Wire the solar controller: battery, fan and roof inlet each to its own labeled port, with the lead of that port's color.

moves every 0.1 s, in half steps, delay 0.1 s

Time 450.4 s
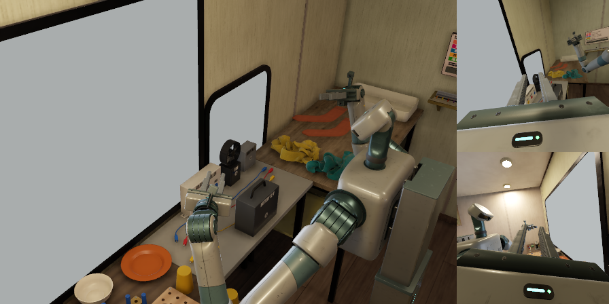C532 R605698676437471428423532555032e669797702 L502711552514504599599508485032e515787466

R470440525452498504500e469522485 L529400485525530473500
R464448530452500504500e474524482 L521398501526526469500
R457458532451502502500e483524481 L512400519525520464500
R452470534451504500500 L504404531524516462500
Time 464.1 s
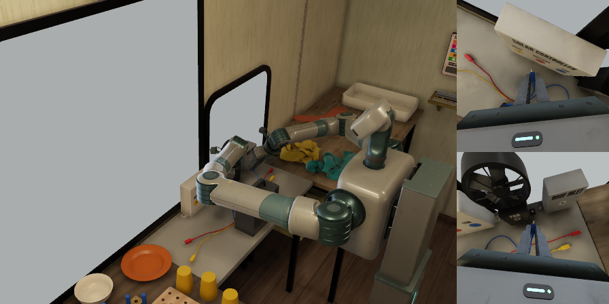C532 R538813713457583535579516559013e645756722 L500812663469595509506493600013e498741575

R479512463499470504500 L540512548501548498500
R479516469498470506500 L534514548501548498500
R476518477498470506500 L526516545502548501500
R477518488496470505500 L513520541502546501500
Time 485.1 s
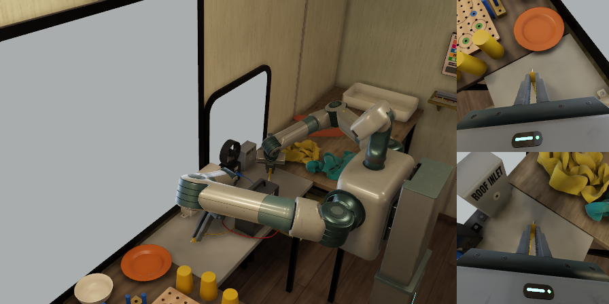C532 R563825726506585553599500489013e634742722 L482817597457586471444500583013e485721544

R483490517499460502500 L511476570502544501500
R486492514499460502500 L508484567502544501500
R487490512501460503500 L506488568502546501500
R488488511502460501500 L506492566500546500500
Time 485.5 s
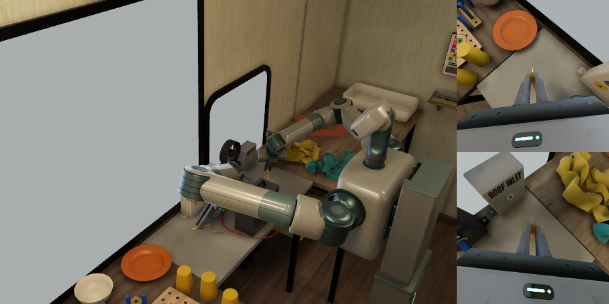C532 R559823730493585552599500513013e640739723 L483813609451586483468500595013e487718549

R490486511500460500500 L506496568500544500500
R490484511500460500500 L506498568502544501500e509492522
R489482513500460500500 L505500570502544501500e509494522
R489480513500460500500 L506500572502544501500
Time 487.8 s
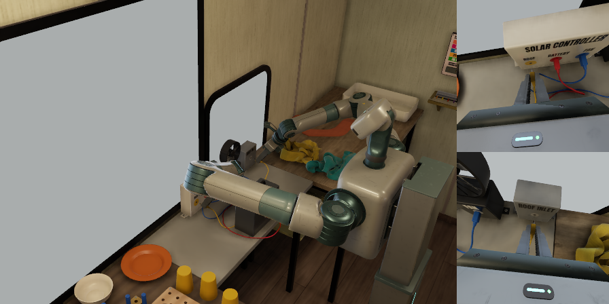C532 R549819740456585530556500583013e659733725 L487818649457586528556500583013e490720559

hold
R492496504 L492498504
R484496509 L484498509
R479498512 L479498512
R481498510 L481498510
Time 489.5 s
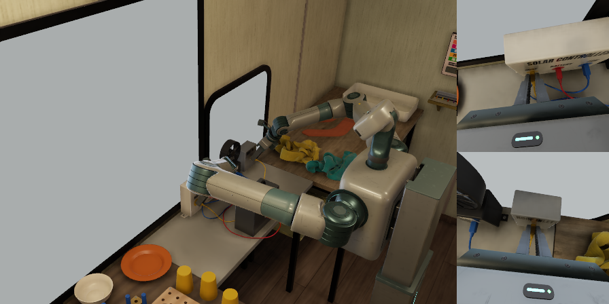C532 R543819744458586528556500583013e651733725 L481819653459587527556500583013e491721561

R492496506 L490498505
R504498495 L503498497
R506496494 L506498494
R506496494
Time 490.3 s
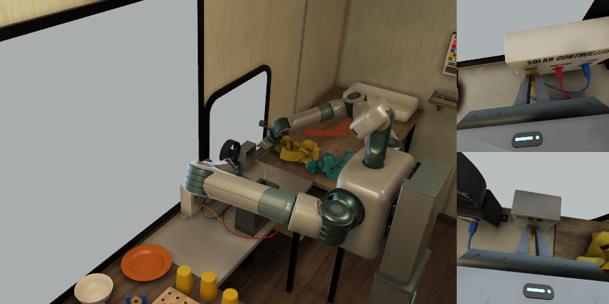C532 R543819744456585530556500583013e654733725 L481819653457586529556500583013e490721560

hold
hold
hold
R501494498 L501496496
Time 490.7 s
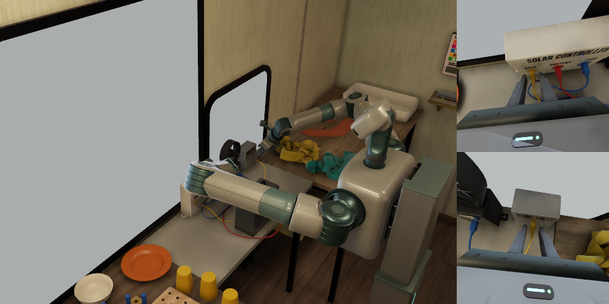C532 R544819744456585530556500583032e654733725 L482818652457586529556500583032e490721560

R507476492 L506478489
R519452488499500497500 L514452477499500497500
R538426484 L519426458e495444466
R551412482498500495500e547456498 L522412442497500497500
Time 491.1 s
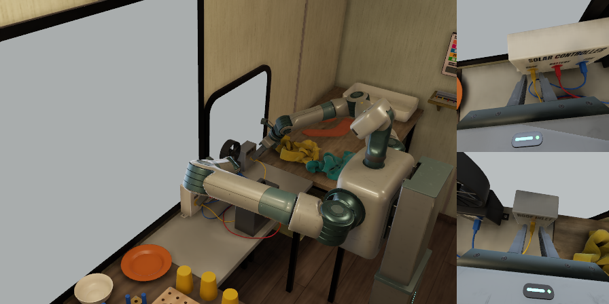C532 R546814743456585529556500583032e656732725 L483814650458586529556500583032e490719558

R557410482496500492500 L523412434496500494500
R555414483494500492500 L523416436
R546428484 L517430445496500494500
R538444488496500494500 L513446456
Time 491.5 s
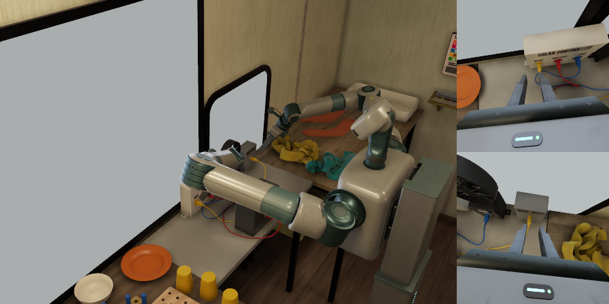C532 R555799740459587528556500583032e665724725 L488799640460587527556500583032e489707549

R524466492 L508468471
hold
hold
hold
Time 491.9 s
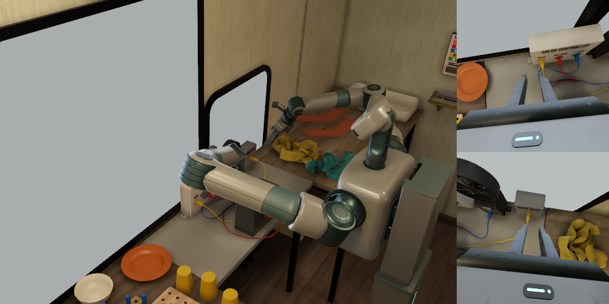C532 R559794739461588526556500583032e670722724 L489794635461588526556500583032e489702543

L501498498
hold
L503496497
hold
hold
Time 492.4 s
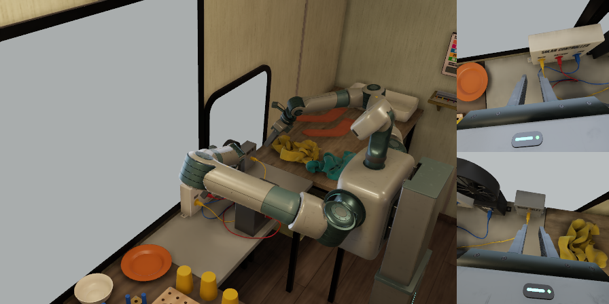C532 R559794739461588526556500583032e670722724 L489794635461588526556500583032e489702543

hold
L501498498
hold
hold
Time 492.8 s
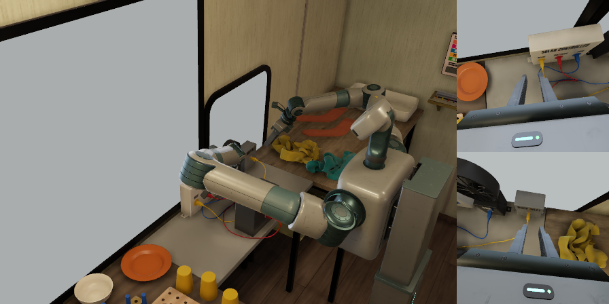C532 R559794739461588526556500583032e670722724 L489794635461588526556500583032e489702543

hold
hold
hold
hold
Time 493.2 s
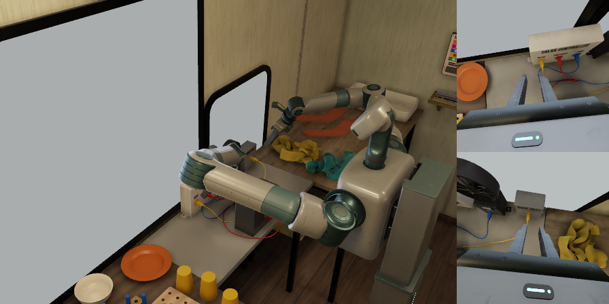C532 R559794739461588526556500583032e670722724 L489794636461588526556500583032e489702544

done
